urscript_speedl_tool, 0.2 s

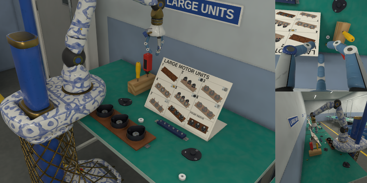R 99 556 1350, -1 100 -1, -31 1 95, 34, tips 0 -25 147, 22 12 147, -21 12 147. Base. Camera 871, 0 51 86, 100 -1 0

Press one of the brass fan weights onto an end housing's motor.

speedl(in_tool([-0.185, 0.188, -0.070, 0.01, -0.01, -0.69]), a=5)
rq_move(195)
set_thumb([0.000, 0.000, 0.000])
set_index([0.000, 0.000, 0.000])
set_middle([0.000, 0.000, 0.000])
set_base([0.000, 0.000, 0.00])
